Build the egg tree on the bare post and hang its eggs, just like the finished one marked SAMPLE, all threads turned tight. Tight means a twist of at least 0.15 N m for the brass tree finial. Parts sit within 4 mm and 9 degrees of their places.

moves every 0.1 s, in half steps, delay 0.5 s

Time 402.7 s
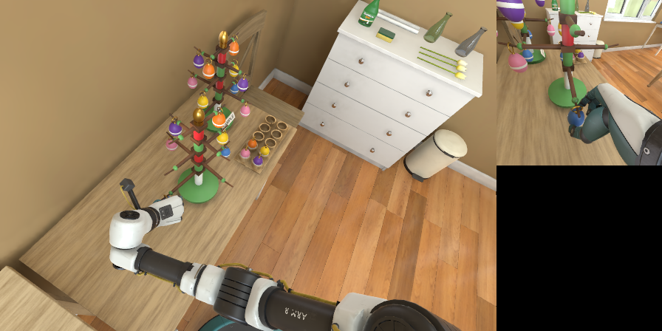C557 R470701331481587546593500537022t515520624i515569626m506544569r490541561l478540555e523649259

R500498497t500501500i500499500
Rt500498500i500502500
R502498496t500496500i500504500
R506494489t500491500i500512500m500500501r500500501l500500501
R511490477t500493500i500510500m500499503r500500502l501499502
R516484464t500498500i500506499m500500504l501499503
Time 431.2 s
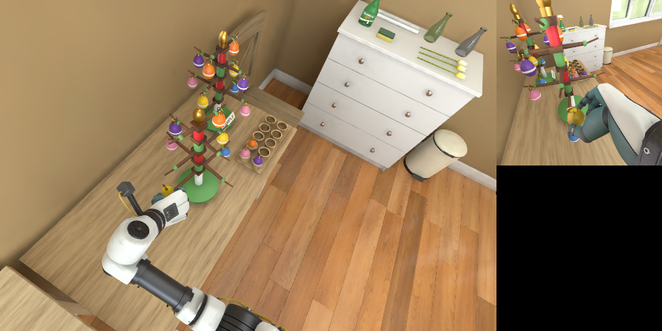C557 R472673327473574561591499540020t515522624i515569626m506543569r490541561l479540555e522664242

hold
hold
hold
R503498497
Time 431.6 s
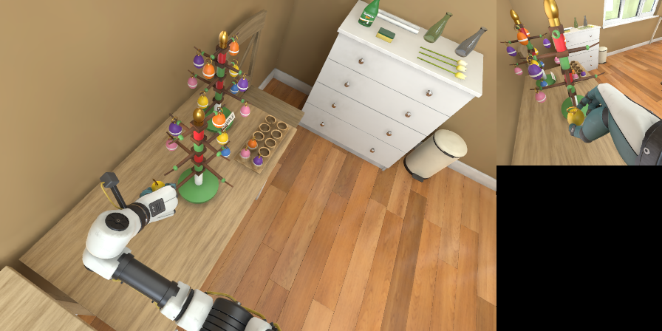C557 R468670328476574562593500536020t515522624i515569626m506543569r490541561l479540555e517657244

hold
hold
hold
hold
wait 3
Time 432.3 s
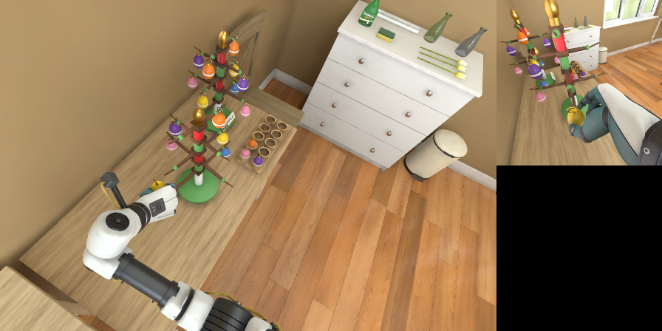C557 R468670328476574562593500536020t515522624i515569626m506543569r490541561l479540555e517658244

hold
R503496500500498503500
R505496503500494506500
R509496508498492507500
R514496509497488508500
R516496512495488510500
R516498515497490508500
R517498517498494507500
R520500520
R521500524
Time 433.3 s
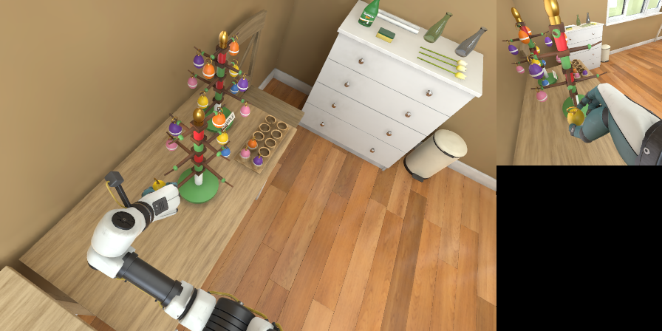C557 R469670329470574560592504540020t515522624i515569626m506543569r490541561l479540555e520661244

R520502522
R515504514
R508508506
hold
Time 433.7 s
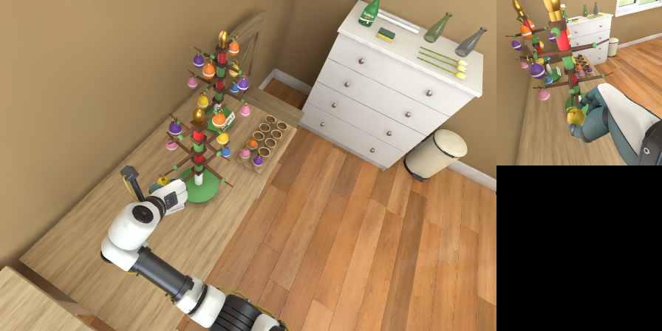C557 R471670332463573557589510545020t515522624i515569626m506543569r490541561l479540555e524663246

hold
hold
R500500497t500502500i500498500
Rt499500500i500499500
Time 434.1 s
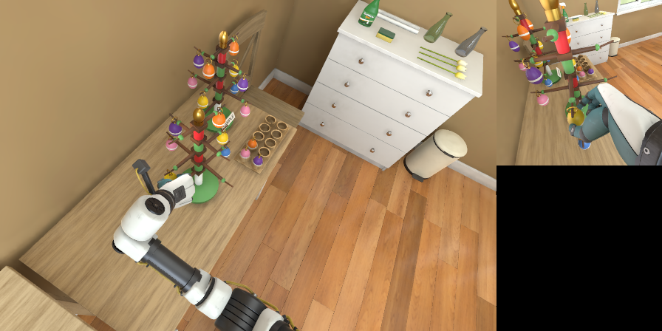C557 R475672336462573557588510546020t515522624i515569626m506543569r490541561l479540555e527664249

R500500497t500498500i500502500
R502498496t499496500i500504500
R506494486t500491500i500512500m500500501r500500501l500500501
R510488475i500510500m500500503r500500502l500500502
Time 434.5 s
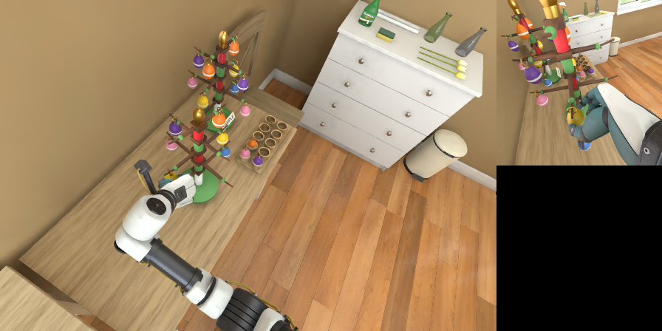C557 R475672337462573557588510546020t515521624i515569626m506543569r490541561l479540555e527665249

R517482458t500496500i500506500m500500504l500499503
R523480448500498500500m500500504r500500502
R534494448501492499500t500501500r499500502l500500502
R545514457501486499500l500500501
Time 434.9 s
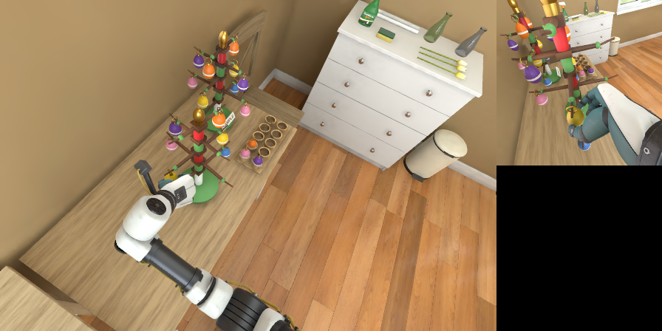C557 R475673337463573557589510545023t515519624i515571626m506543569r490541561l479540555e527665249

R563538468500478497500m500500501r500500502
R576554478500470497500
R583566488502464496500r500499501
R580566496500460497500r500499501
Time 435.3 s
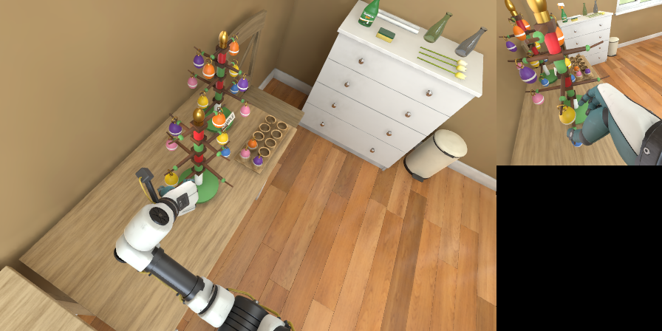C557 R479670328462573556588510547035t515512624i515581626m506543573r490541563l479539558e530671243

R569564508499460499500
R560562519499460499500
R552562531496460498500
R544558544495460497500
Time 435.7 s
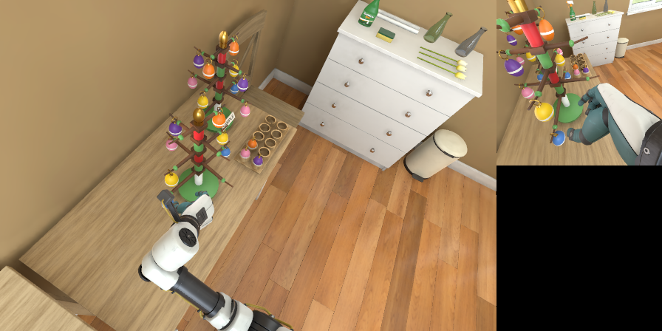C557 R489678323455574551581509558034t515513625i515581626m506543574r490541565l478539559e543680238

R535554554493460498500
R527554564492460497500
R524548572492462497500
R524540575493462495500
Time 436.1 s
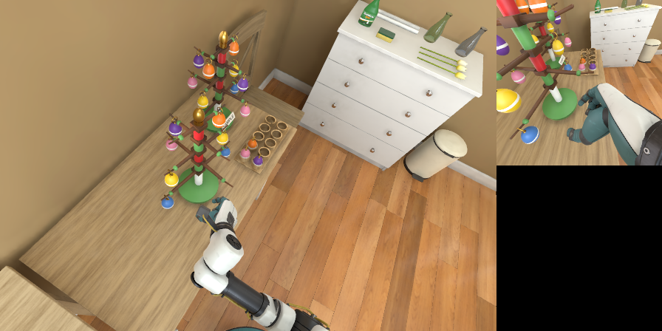C557 R505693324443575534559508581034t515513625i515581626m506543574r490540566l478539559e580686244

R528528574495462494500
R531514571498462491500
R537500569501462492500
R540490563502462493500
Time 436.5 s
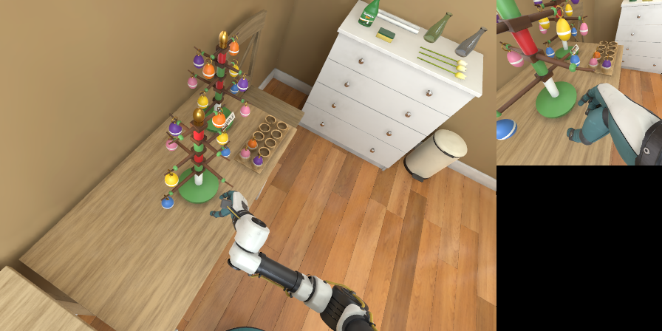C557 R511704333438577516537511592034t515513625i515581626m506543574r490540566l478539559e596679256

R542480556505464493500
R544472549506466495500
R545464545509466495500
R546460540510468496500
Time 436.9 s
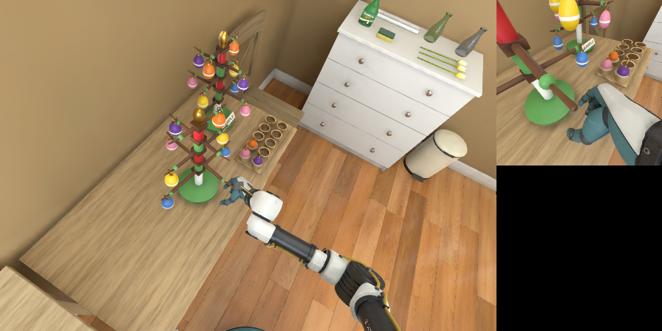C557 R516711347440580496511514598034t515513625i515581626m506543574r490540566l478539559e603668269

R547458535510468496500
R549452534510468496500
R548448530510470499500
R545450527511472501500
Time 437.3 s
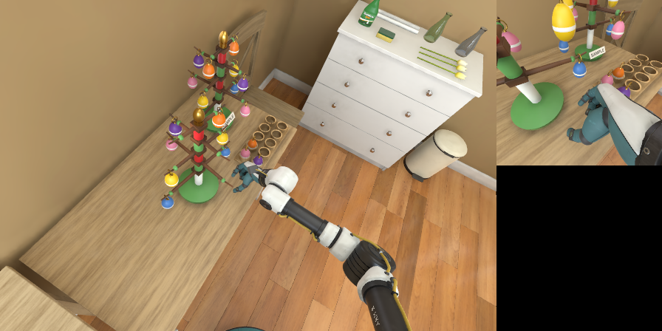C557 R525708359446583483486512598034t515513625i515581626m506543574r490540566l478539559e605656279

R534458518508478501500
R524470508506486500500
R511484501
hold
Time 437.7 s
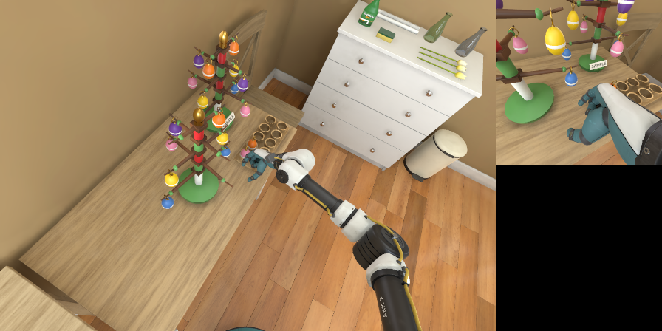C557 R535701367453585477465506593034t515513625i515581626m506543574r490540566l478539559e607644285

hold
hold
hold
R499494496
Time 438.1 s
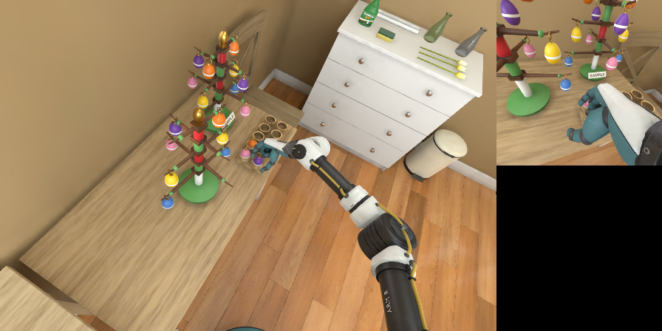C557 R543693372457587475451500587034t515513625i515581626m506543574r490540566l478539559e607637289

hold
R500494494
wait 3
B501497500
B504488500
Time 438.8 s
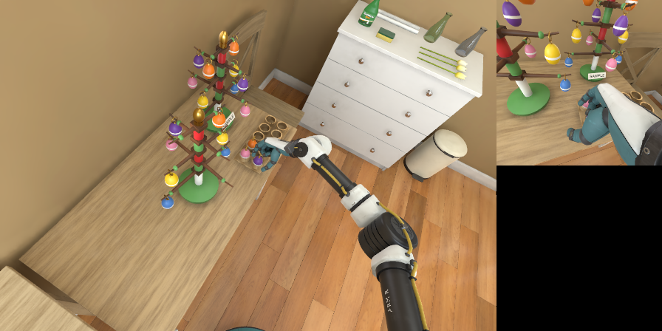C557 R543693372457587475450500587034t515513625i515581626m506543574r490540566l478539559e607637289

R500498497 B509475500
R500502503500498500500 B513463500
B517455501
B518450501
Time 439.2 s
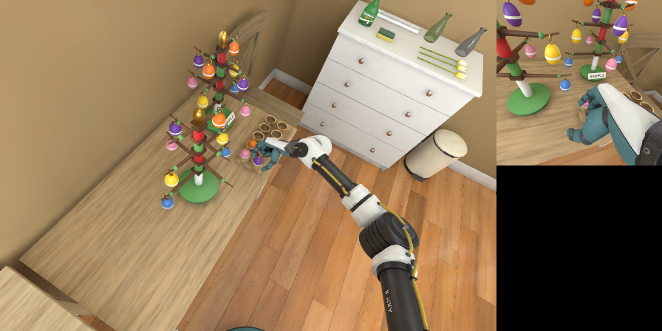C557 R543692372457587475451500587034t515513625i515581626m506543574r490540566l478539559e607636289

B518450500
B516454500
R499490490 B514462500
B510473501
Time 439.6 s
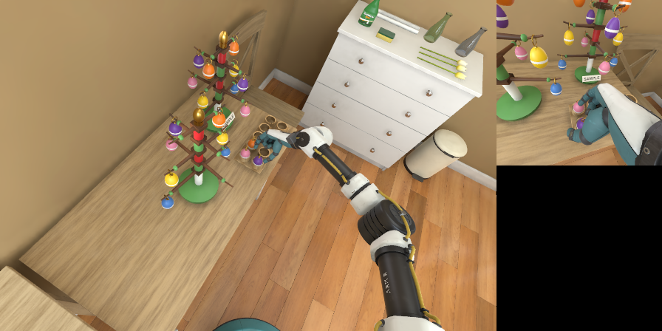C557 R546692384457587476450500587034t515513625i515581626m506543574r490540566l478539559e608637299

B505485500
hold
hold
hold
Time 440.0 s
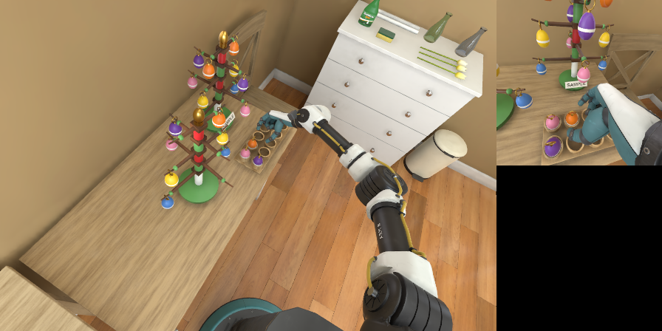C557 R549693409457587475450500586034t515513625i515581626m506543574r490540566l478539559e613636325

R503498497
hold
hold
hold
